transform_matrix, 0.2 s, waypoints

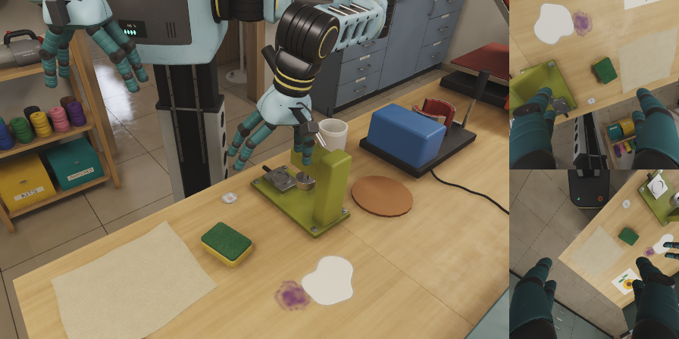R 473 52 387, 0 0 -100, 0 100 0, 112, tips 19 -66 131, 19 66 131, -19 66 131, -19 -66 131. L 447 324 243, -1 -22 -98, 47 -86 19, 112, tips 19 66 131, 19 -66 131, -19 -66 131, -19 66 131. Camera 971 366 620, -78 -11 -62, -13 99 -1
right matrix: -1.000 0.001 -0.002 0.473 0.001 1.000 -0.003 0.052 0.002 -0.003 -1.000 0.387; gripper: 0.112; thumb: 0.019 -0.066 0.131; index: 0.019 0.066 0.131; middle: -0.019 0.066 0.131; ring: -0.019 -0.066 0.131
left matrix: 0.885 0.466 -0.013 0.447 0.453 -0.865 -0.218 0.324 -0.113 0.187 -0.976 0.243; gripper: 0.112; thumb: 0.019 0.066 0.131; index: 0.019 -0.066 0.131; middle: -0.019 -0.066 0.131; ring: -0.019 0.066 0.131

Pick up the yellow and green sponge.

right matrix: -1.000 0.000 -0.001 0.473 0.000 1.000 -0.001 0.052 0.001 -0.001 -1.000 0.388
left matrix: 0.856 0.517 0.006 0.468 0.515 -0.852 -0.096 0.302 -0.045 0.085 -0.995 0.247
